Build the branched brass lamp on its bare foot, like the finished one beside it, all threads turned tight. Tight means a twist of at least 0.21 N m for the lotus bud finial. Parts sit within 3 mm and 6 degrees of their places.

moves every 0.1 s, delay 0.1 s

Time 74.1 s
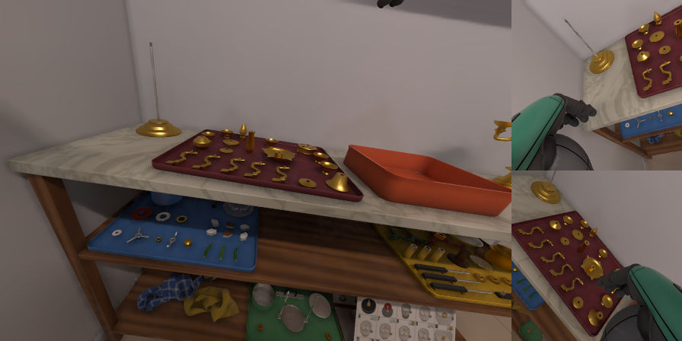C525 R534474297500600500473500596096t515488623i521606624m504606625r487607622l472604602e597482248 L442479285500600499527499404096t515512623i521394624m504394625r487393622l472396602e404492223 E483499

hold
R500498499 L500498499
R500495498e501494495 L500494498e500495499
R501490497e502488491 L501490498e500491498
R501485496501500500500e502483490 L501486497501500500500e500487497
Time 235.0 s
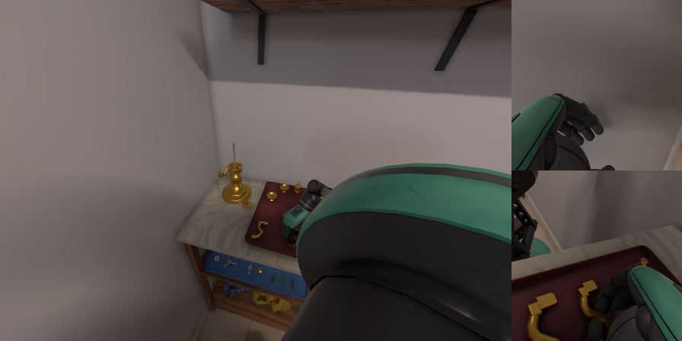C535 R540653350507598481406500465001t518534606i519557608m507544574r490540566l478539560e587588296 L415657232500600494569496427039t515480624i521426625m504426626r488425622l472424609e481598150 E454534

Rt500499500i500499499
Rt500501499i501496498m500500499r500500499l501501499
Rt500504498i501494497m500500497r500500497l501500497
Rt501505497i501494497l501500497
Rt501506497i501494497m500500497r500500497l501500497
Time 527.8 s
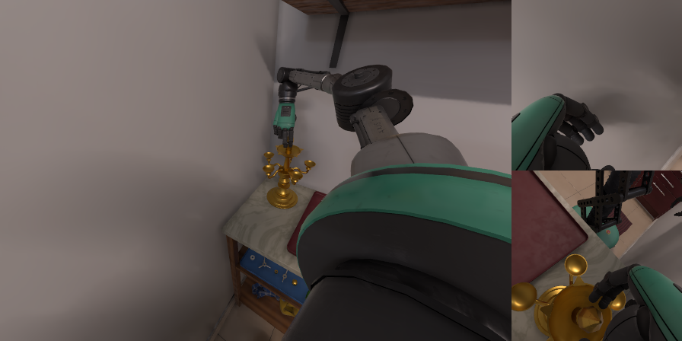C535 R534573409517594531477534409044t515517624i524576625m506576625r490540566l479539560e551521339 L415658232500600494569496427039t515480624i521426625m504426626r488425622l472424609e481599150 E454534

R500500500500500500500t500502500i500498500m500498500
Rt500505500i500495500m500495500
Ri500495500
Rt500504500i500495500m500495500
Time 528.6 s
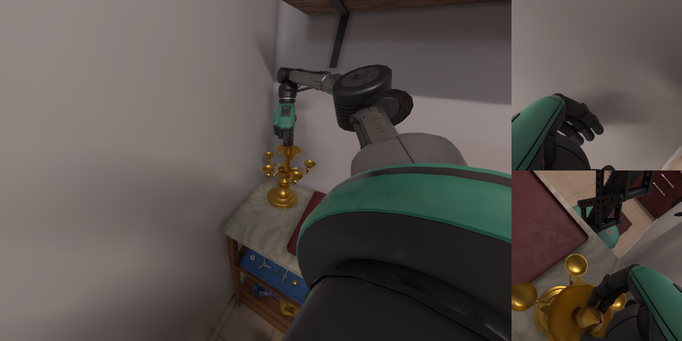C535 R534574409517594531477534409029t515524624i524568626m506568625r490540566l479539560e551521339 L415658232500600494569496427039t515480624i521426625m504426626r488425622l472424609e481598150 E454534

Rt500499500m500495500
R500500500t501503499i500496499m500499499
Rt501509498i500492498m500497498r500500498l500500498
Rt501513497i499491498m500495497r500500497
R500500500500502500500m500495498r500500497l501500497
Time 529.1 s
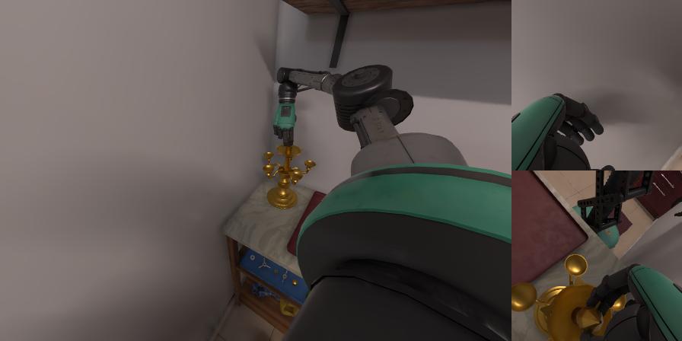C535 R534574408517594531477534409025t515525624i524567625m506565625r490540564l479539559e551521339 L415658232500600494569496427039t515480624i521426625m504426626r488425622l472424609e481598150 E454534

R499499501500515500500r500500497
R498499501500530500500r500500497l501500498
R498499502500542500500r500500497l500500498
R498499503501550500500
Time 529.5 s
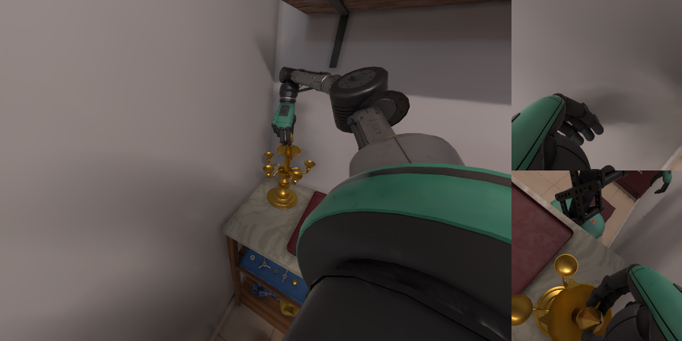C535 R534574409525594524451534420025t514526624i524566626m506564625r490540561l479539556e550522340 L415658232500600494569496427039t515480624i521426625m504426626r488425622l472424609e481598150 E454534

R499499503501553500500t503512497r500501497l500500498
R500499502501553500500t503513497m500495498l500501498e520495494
R500499502500553500500t503515497i499492498m500494498l500501498
R501499502501553500500t504516496i499491498m500493498r499501498l500501498
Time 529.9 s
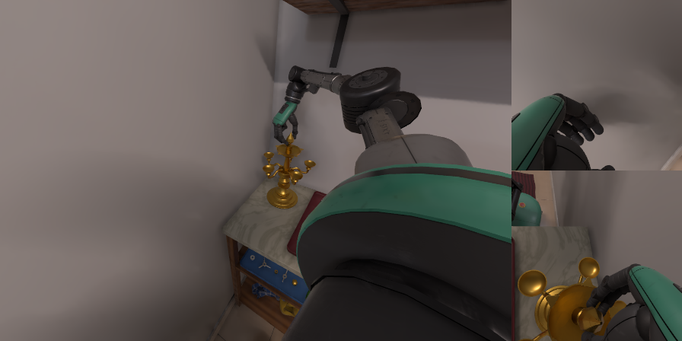C535 R534574409535593503412535468024t513526624i524566625m506564625r490541558l479540553e555522339 L415657232500600494569496427039t515480624i521426625m504426626r488425622l472424609e481598150 E454534

R501499502501553501500t505517496
R502499501501553501500m500493497r500501499l500501499
R502498500501553500500r500502499l500501499
R502498500501553500500
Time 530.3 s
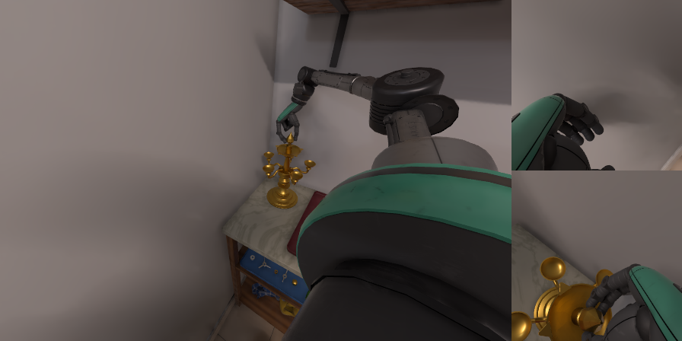C535 R534573409525594475419534547024t513526624i524566626m506564625r490542556l478541551e567521334 L415657232500600494569496427039t515480624i521426625m504426626r488425622l472424609e481598150 E454534

R502498499501553500500
R502498498500553500500e519502488
R501498498500553500500
R501498497500553499500
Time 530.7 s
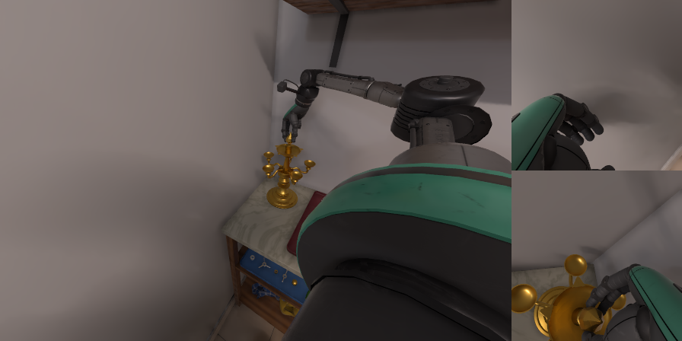C535 R535573409500593464475534591024t513527624i524566626m506565625r490543556l478542551e577523329 L415657232500600494569496427039t515480624i521426625m504426626r488425622l472424609e481598150 E454534

R501497496501553499500
R501497496501553499500t506516496i498490497
R500497496500553499500e490478499
R500497496500553500500e484476502
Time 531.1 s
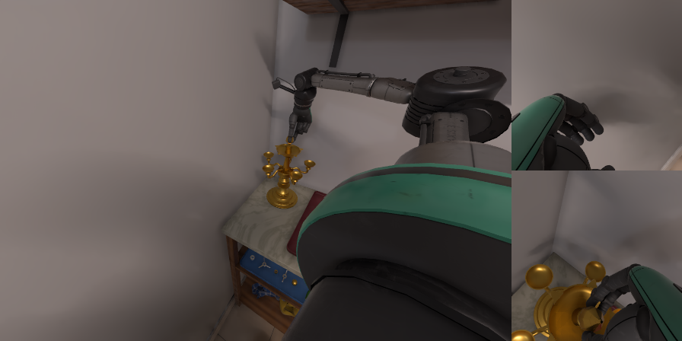C535 R535573409475593475546534582024t513527624i524566626m506565625r490543556l478542551e579520326 L415657232500600494569496427039t515480624i521426625m504426626r488425622l472424609e481598150 E454534

R499497496500553500500
R499497496500553499500
R498497496500553499500
R498498497500553499500
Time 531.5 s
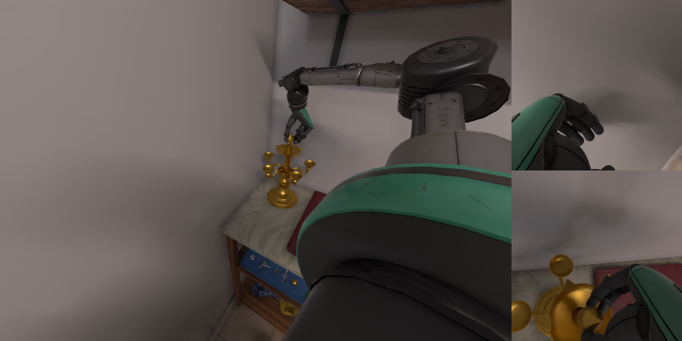C535 R535573408464593496587535534024t514527624i524567626m506565625r490543556l478542551e572512327 L415657232500600494569496427039t515480624i521426625m504426626r488425622l472424609e481598150 E454534

R498498497500549500500
R498498498500541500500e477494507
R498498499500525500500
R499497500500510500500
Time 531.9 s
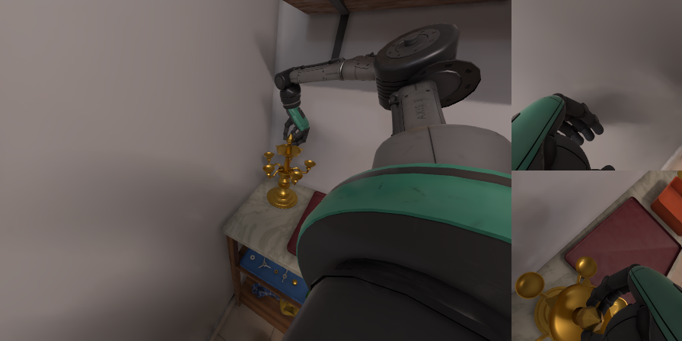C535 R535574408470593520589535469024t514527624i524567626m506565625r490543556l478542551e563509331 L415657232500600494569496427039t515480624i521426625m504426626r488425622l472424609e481598150 E454534

R500497500
hold
Rt504512497i499491498m499493498
Rt502505499i499496499m500497499
Rt500499500i500501500m500501500
R500498500t500499500i500501500
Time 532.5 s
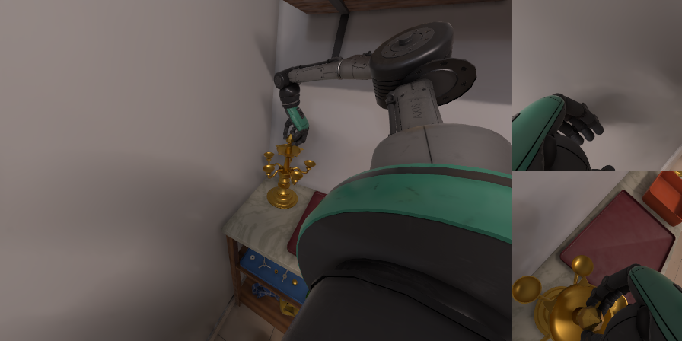C535 R535573408472593522586535461024t515527624i524567626m506565625r490543556l478542551e561508331 L415657232500600494569496427039t515480624i521426625m504426626r488425622l472424609e481598150 E454534

Rt500498500i500501500m500501500
Rt500498500i500502500m500502500
Rt500495500i500505499m500505499r500499501l500500501
Rt500492500i500508499m500509499r500498504l500498504
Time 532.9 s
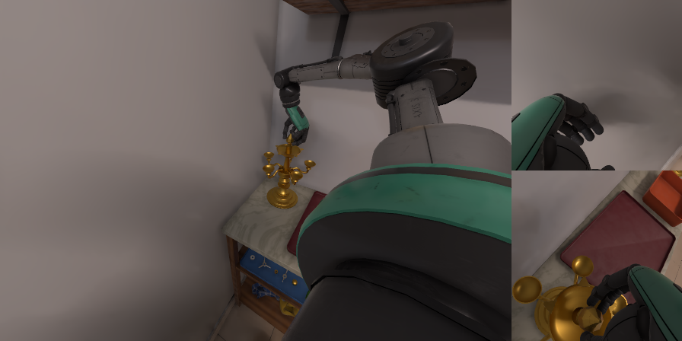C535 R535573408472593522586535462030t514525624i524570626m506568626r490543556l478542551e561508331 L415657232500600494569496427039t515480624i521426625m504426626r488425622l472424609e481598150 E454534

Rt501494500i500506500l500499503
Ri499502500m500504500r500499506l501498505
R500500500500498499500r500499505l501500503
R501500501500484500500r500500504l500501503
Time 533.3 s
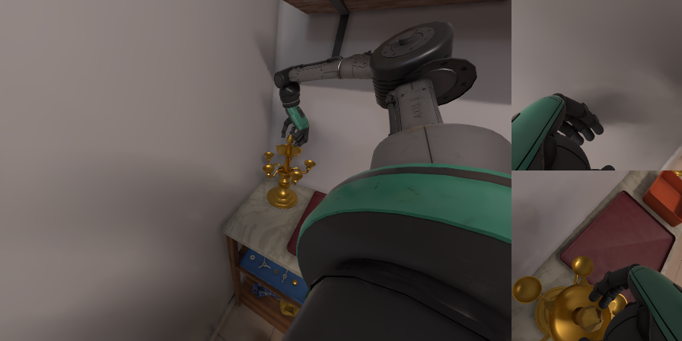C535 R535573408472593522586535462044t515518624i524577626m506577625r490541560l478540555e561508331 L415657232500600494569496427039t515480624i521426625m504426626r488425622l472424609e481598150 E454534

R501500501499467500500r500500502l500500502
R502499502499454500500r500500502
R502499503500446500500
R500500503500443500500l501500501e526512491
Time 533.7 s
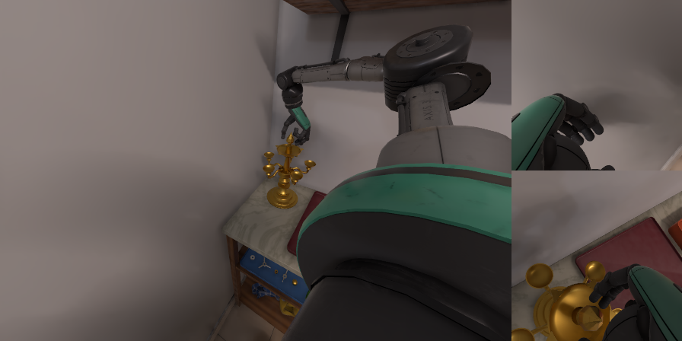C535 R535573408466594508594534500044t515517624i523576626m506577625r490540565l478540558e567509329 L415657232500600494569496427039t515480624i521426625m504426626r488425622l472424609e481598150 E454534

R499500503500442500500r500500501
R498500503500442500500l501499501
R498500503500443500500
R497501503500443499500
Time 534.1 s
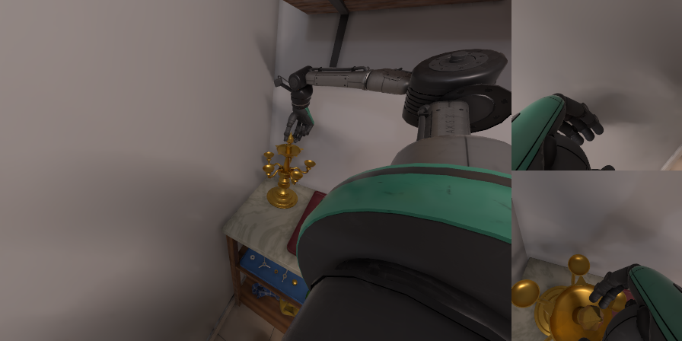C535 R535573408470593480562535570044t515517624i523576626m506577625r490540566l479539559e577516326 L415657232500600494569496427039t515480624i521426625m504426626r488425622l472424609e481598150 E454534

R497500503500442499500
R496501502500442500500
R496500501500442500500
R497500500500442500500
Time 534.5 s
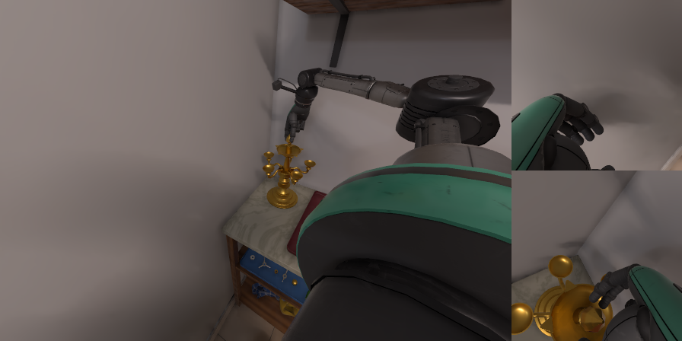C535 R534573409495593465488535593044t515517624i523576626m506577625r490540566l479539560e579523328 L415657232500600494569496427039t515480624i521426625m504426626r488425622l472424609e481598150 E454534

R497500499500442500500
R497500498500442500500
R497500498500442500500
R497500498500442500500
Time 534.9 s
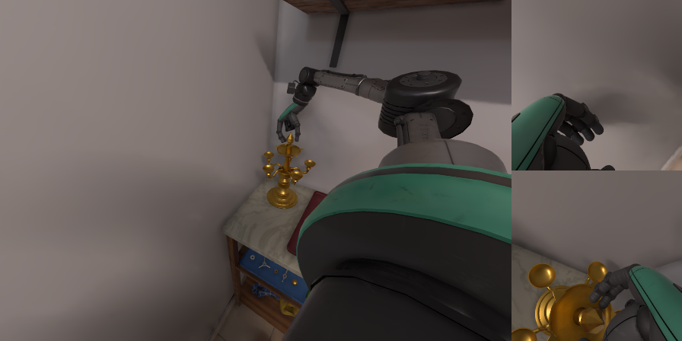C535 R534573409524593473423535553044t515517624i523576626m506577625r490540566l479539560e570522333 L415657232500600494569496427039t515480624i521426625m504426626r488425622l472424609e481598150 E454534

R497501497500442500500
R498501497499442500500
R500500497499442500500
R501500496500442500500
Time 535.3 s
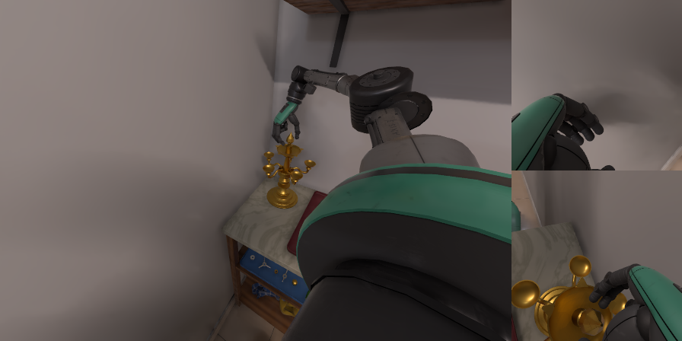C535 R534573409535594500409534477044t515517624i523576626m506577625r490540566l479539560e557522338 L415657232500600494569496427039t515480624i521426625m504426626r488425622l472424609e481598150 E454534

R502499496500443500500
R502499497499447500500
R502499498499455500500
R501500499500472499500
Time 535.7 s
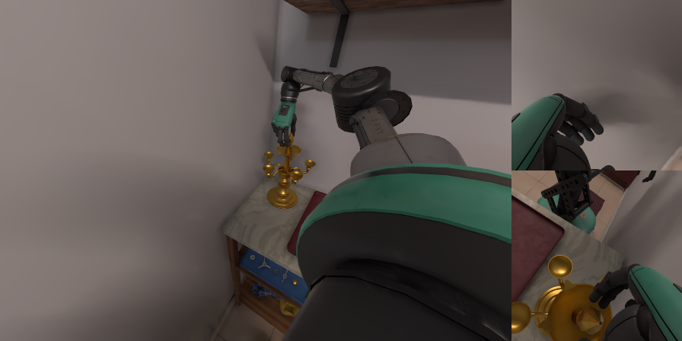C535 R534573408524594526455534417044t515517624i523576626m506577625r490540566l479539560e551522340 L415657232500600494569496427039t515480624i521426625m504426626r488425622l472424609e481598150 E454534

hold
hold
hold
Rt500502500i500497500m500498500
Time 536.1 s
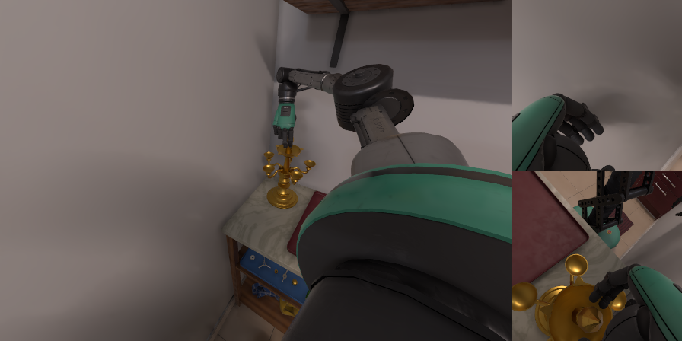C535 R534573408517593531477535409044t515517624i523576626m506577625r490540566l479539560e551521339 L415657232500600494569496427039t515480624i521426625m504426626r488425622l472424609e481598150 E454534

Rt500505500i500495500m500496500
Ri500495500m500496500
Rt500504500i500495500m500496500
Rt500504500i500495500m500496500
Rt500504500i500495500m500496500
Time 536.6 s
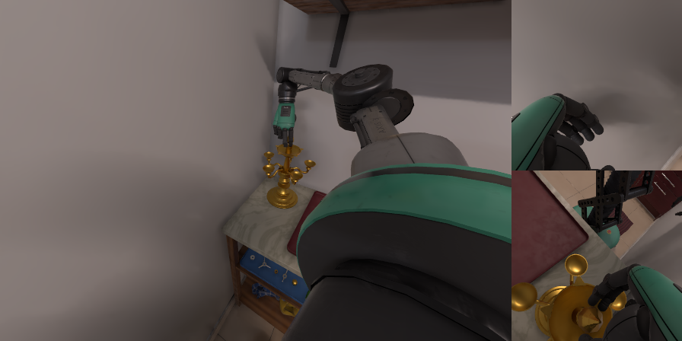C535 R534573408517593531477535409034t515522624i523571626m506572625r490540566l479539560e551521339 L415657232500600494569496427039t515480624i521426625m504426626r488425622l472424609e481598150 E454534

Rt500504500i500494500m500496500
Rt500499500i500499500m500496501
Rt500499500m500496501
Ri500500499m500495500
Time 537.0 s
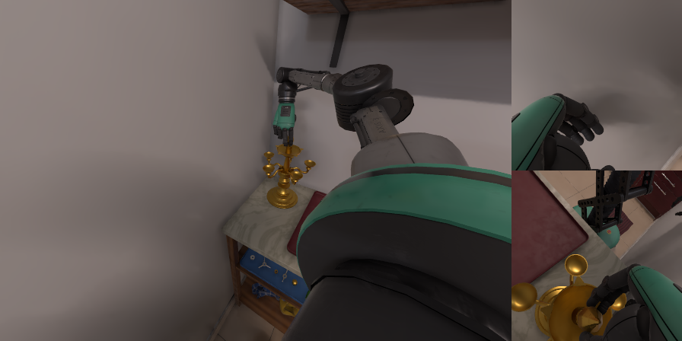C535 R534573408517593531477535409028t515524625i524567626m506567625r490540566l479539560e551521339 L415657232500600494569496427039t515480624i521426625m504426626r488425622l472424609e481598150 E454534

Rm500494500
Rt501512497i499492498m500494497r500500499l500500499
Rt502523494i499487497m500490495r500500497l500500497
Rt502527491i498485496m500488493
R500499500500501500500r500500497l501500497
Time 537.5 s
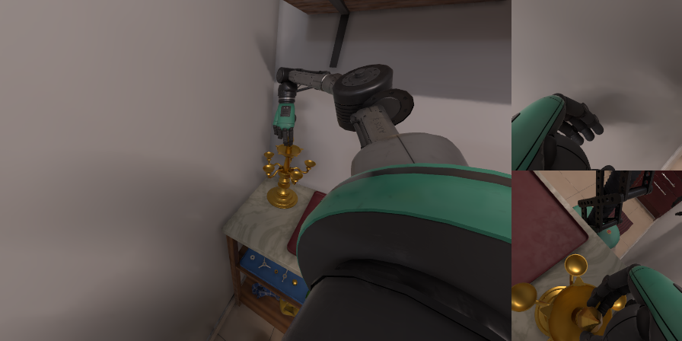C535 R534574408517593531477535409024t515526624i524566625m506563625r490540565l479539558e552521339 L415657232500600494569496427039t515480624i521426625m504426626r488425622l472424609e481598150 E454534

R500499501500515501500i498485496m499487495r500500497l501501497
R499498501500531501500r500500497
R499499502500544500500t504527491i498484495m499486494r500500497l500500498
R499499503500551500500r500500497l500500498
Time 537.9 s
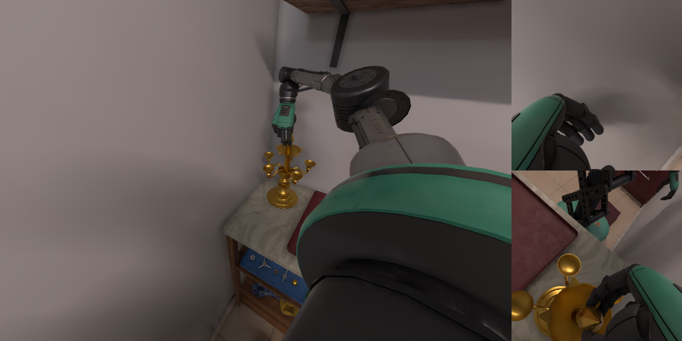C535 R534573409523594526457534416023t513527624i524566626m506563625r490540561l479540555e551522340 L415657232500600494569496427039t515480624i521426625m504426626r488425622l472424609e481598150 E454534

R499499503501554500500t506531488i497483494m500485493l500501498e514497496
R500499502501555500500t507534486i497481493m500484492r500501498
R501499502501555501500t507536485i497480493m500483492l500501499
R501499501501555501500t508536485r499501499l500501499
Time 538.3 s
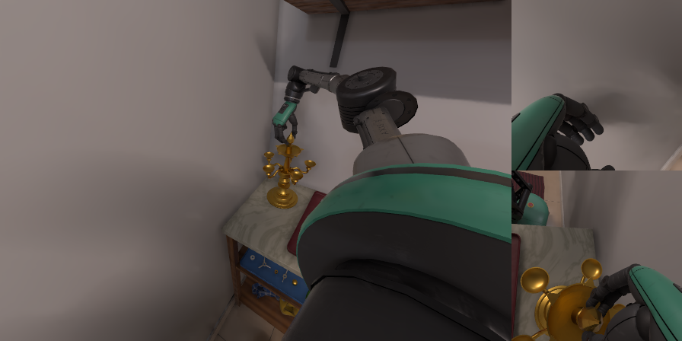C535 R534574409535593506415535461022t513527624i524565625m506563625r490540558l479540552e555522338 L415657232500600494569496427039t515480624i521426625m504426626r488425622l472424609e481598150 E454534

R502499500501555500500r499501499
R502499500501555500500
R502499499501554500500
R502498498501553500500t510536485r500501499e527502486
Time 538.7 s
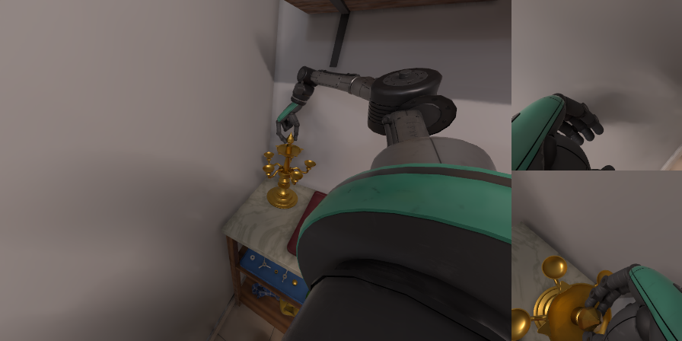C535 R535574409526594476417534544022t512527624i526565625m507563625r490541557l478541551e568522333 L415657232500600494569496427039t515480624i521426625m504426626r488425622l472424609e481598149 E454534

R501498498501549500500
R500498497501543500500i495480492r500501499
R499498497500527500500
R497498497500510500500
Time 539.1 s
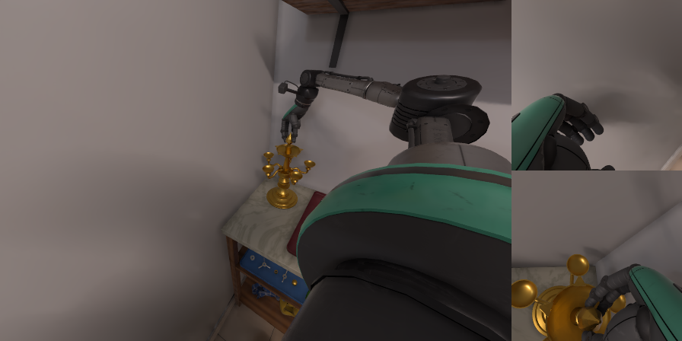C535 R535574409504594465467534588022t513527624i525565626m507563625r490542556l478541551e577523328 L414658232500600494569496427039t515480624i521426625m504426626r488425622l472424609e481598150 E454534

hold
hold
R498498498500509500500t510536484
R500497498500520500500
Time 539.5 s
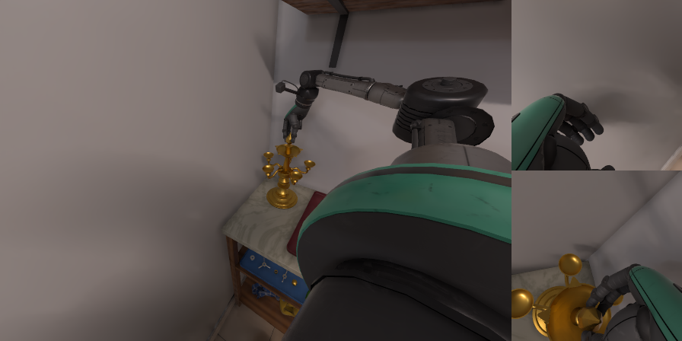C535 R535574409500594465475534591022t514527624i524566626m507563625r490543556l478541551e578523328 L414658232500600494569496427039t515480624i521426625m504426626r488425622l472424609e481598150 E454534

R500497498500528500500
R499497498501531500500
R499497497501533500500e500489497
R499497498500533500500
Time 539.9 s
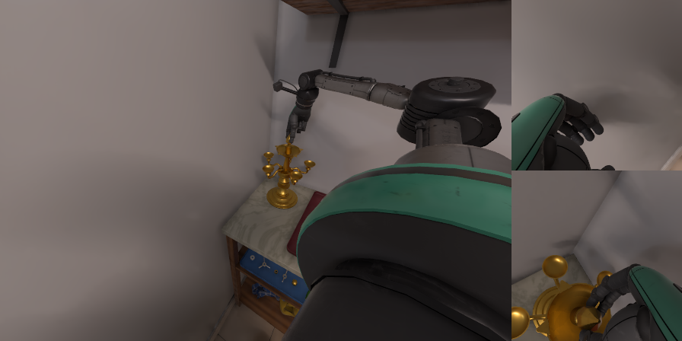C535 R536574409487594467510534593022t517527624i524566626m507562625r490543556l478541551e580523327 L415658232500600494569496427039t515480624i521426625m504426626r488425622l472424609e481599150 E454534

R498497498500530499500
R498497498500525499500
R498497499500515500500
hold
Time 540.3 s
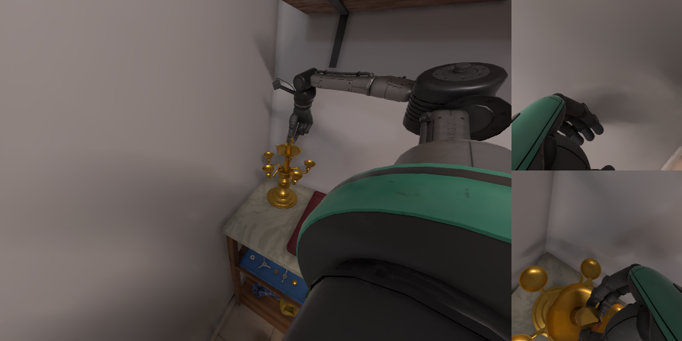C535 R536574409475594475549534580022t517527624i524566626m507562625r490543556l478541551e579518326 L415657232500600494569496427039t515480624i521426625m504426626r488425622l472424609e481598150 E454534

hold
R497497500501510500500t506536485i497478492m498484493
R497497499501521500500
R498497499500528500500
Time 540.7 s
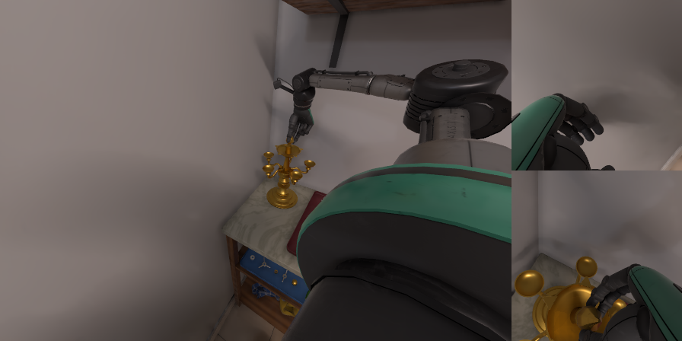C535 R536574409473594477554535577022t517527624i524566626m507562625r490543556l478541551e578517326 L415657232500600494569496427039t515480624i521426625m504426626r488425622l472424609e481598150 E454534

R498497499500531500500
R498497499500533500500t507536484i496478491m501486493
R498497499500533500500e483486504
R498497499500530500500
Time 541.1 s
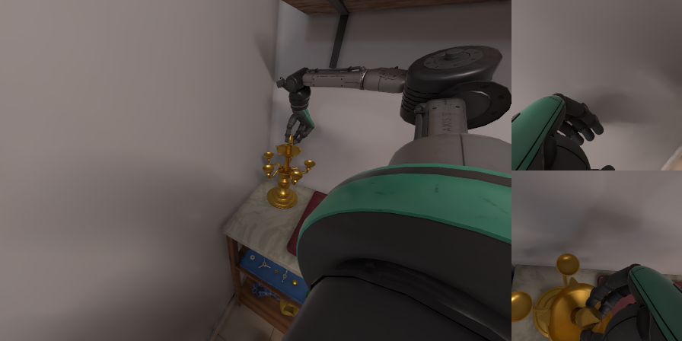C535 R535574408466594492584534542022t515527624i525566626m505562625r490543556l478541551e574514327 L415657232500600494569496427039t515480624i521426625m504426626r488425622l472424609e481598150 E454534

R498497500501525499500
R498497501500515500500
R499497501500506500500
hold
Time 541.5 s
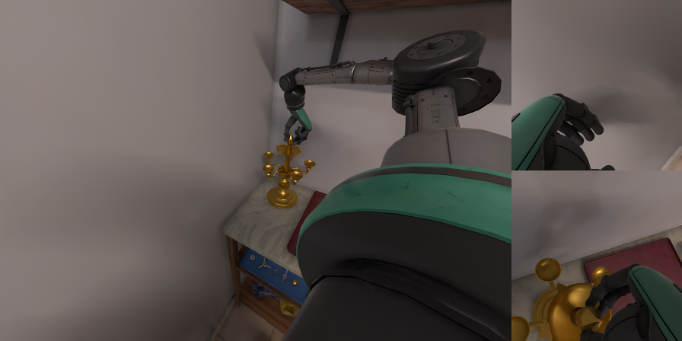C535 R535574408466594505594534510022t515528624i525566625m506562625r490543556l478541551e569510329 L415657232500600494569496427039t515480624i521426625m504426626r488425622l472424609e481598150 E454534

R499497502
hold
Rt506527490i496482494m499489495
Rt502510498i498494499m500496499
Rt500499500i500501500m500501500
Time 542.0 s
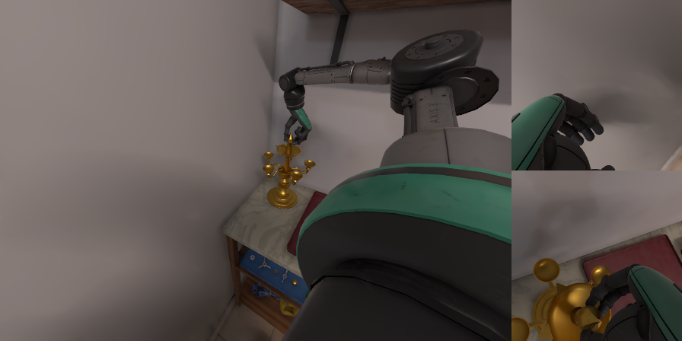C535 R535574408466594505594534509022t516527624i525566625m506562625r490543556l478541551e569510329 L415657232500600494569496427039t515480624i521426625m504426626r488425622l472424609e481598150 E454534

Rt500499500m501501500
Rt500499499i501501499m501501499
Rt501498499i500501499m500501499
Rt501495500i500505500m500506499r500499501l500499501
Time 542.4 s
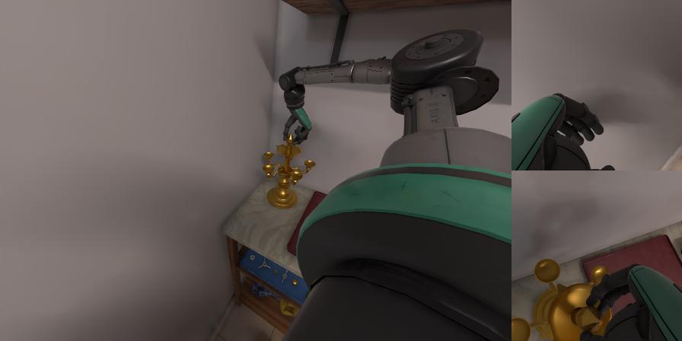C535 R535573408466594505594534509027t515525624i525569626m506566626r490543556l478541551e569510329 L415657232500600494569496427039t515480624i521426625m504426626r488425622l472424609e481598150 E454534

Rt500491500i499510500m500512499r500497503l500499504
Rt500493501i499507500m500512499r500498506l500499503
Rt500497500i499502500m500505500l501499506
R500500499500498500500r500500503
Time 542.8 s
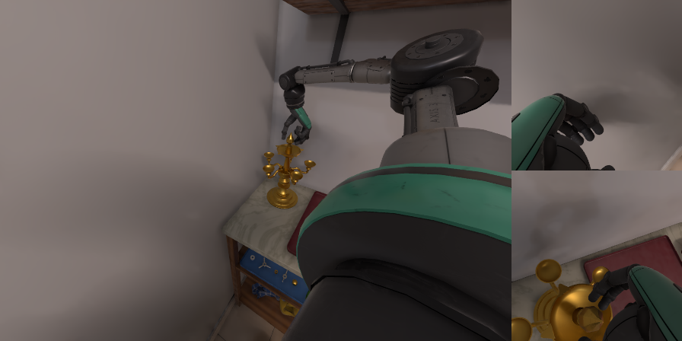C535 R535573408466594505594534509045t515517624i525577625m506577625r490540560l478540554e569510329 L415658232500600494569496427039t515480624i521426625m504426626r488425622l472424609e481598150 E454534

R500500500500490500500m500498500r500500502l501499504
R501500501500483500500m500499500r500500502
R500500501500487500500r500500502l500500501
R500500500500495500500r500500502
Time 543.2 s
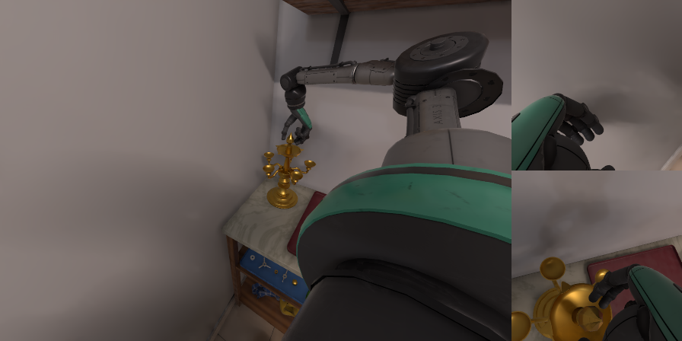C535 R535573408465594501592534521044t515517624i524576625m506577625r490540564l479539559e571511328 L415658232500600494569496427039t515480624i521426625m504426626r488425622l472424609e481598150 E454534

hold
hold
Rt500504500i500495500m500496500
hold
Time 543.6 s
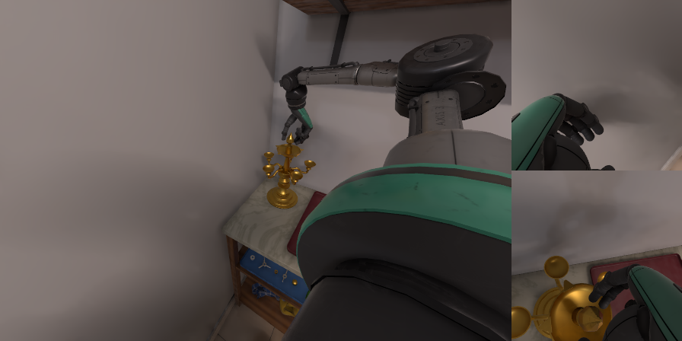C535 R535573408465594499591534525044t515517624i524576625m506577625r490540566l479539560e571511328 L415658232500600494569496427039t515480624i521426625m504426626r488425622l472424609e481598150 E454534

Rt499504500i500495500m500496500
Rt499503500i500495500m500496500
Rt500503500i500495500m500496500
Rt500503500i500495500m500496500
Rt500503500i499500499m500496500
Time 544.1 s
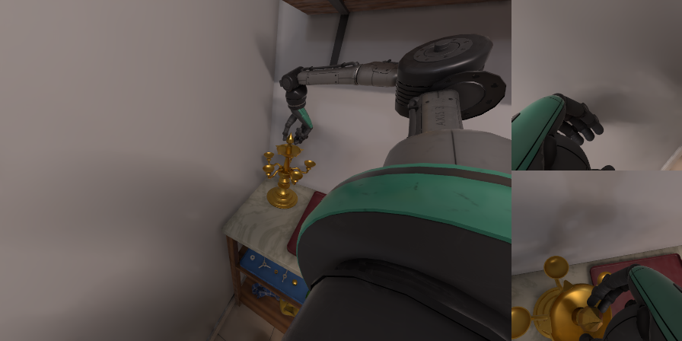C535 R535573408465594499591534525032t515523624i524569626m506570625r490540566l479539560e571511328 L415657232500600494569496427039t515480624i521426625m504426626r488425622l472424609e481598150 E454534

Rt500503500i499501499m500496500
Rt500503500m500496500
Rt500503500i500501500m500501500
Rt500506499i500497500m500497499
Rt502519494i499490498m500489496r500501498l500500498
Rt503531487i498483495m500482492r500500497l501500497
Rt503525491i498487496m500486494r500500497
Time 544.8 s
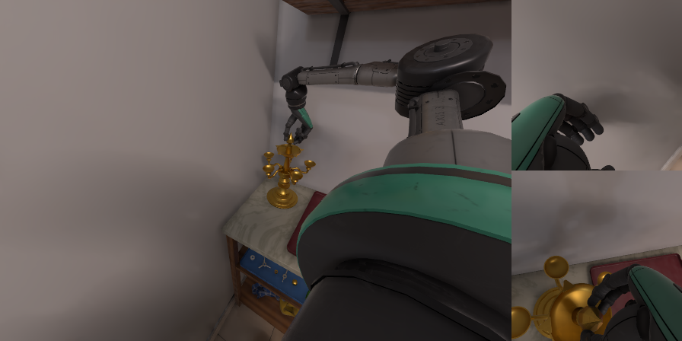C535 R535573408465594499591534525025t515528624i524569625m506566625r490540565l479539559e571511328 L415657232500600494569496427039t515480624i521426625m504426626r488425622l472424609e481598150 E454534

R500499500500503500500t502522493i498488497m499488495r500500497l501501497
R500499500500509500500r500500497
R500499499500515500500t502523492i499489497r500500497l500500498
R499499499500519501500r500500497l500500498
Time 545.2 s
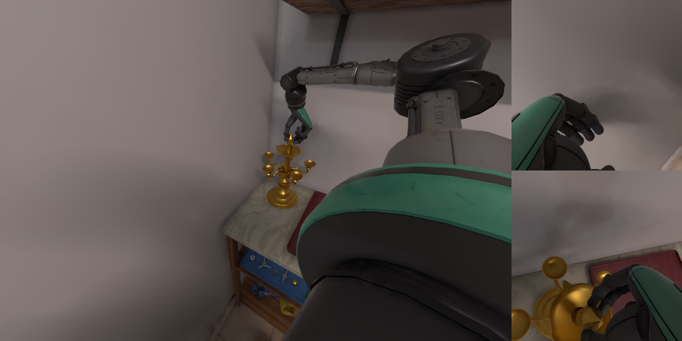C535 R535573408465594501592534520024t515528624i523568625m506566625r490540561l479540555e570511328 L415657232500600494569496427039t515480624i521426625m504426626r488425622l472424609e481598150 E454534

R499499499500521500500
R500499499500521500500r500501498l500501498
R499499498500519500500t505524491i498488496m500487494l500501498
R499499498500517500500t506528490i498486496m500485494
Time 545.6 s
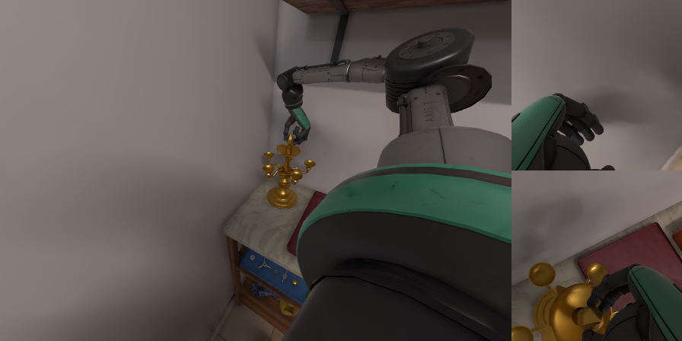C535 R535573408467594511594534493024t513528624i524568625m505566625r490540558l479540553e566509330 L415657232500600494569496427039t515480624i521426625m504426626r488425622l472424609e481598150 E454534

R500499499500513500500t506531487i497484495m500483493r499501499l500501499
Rt506533486m500482492
Rr500501499
Rr500501499
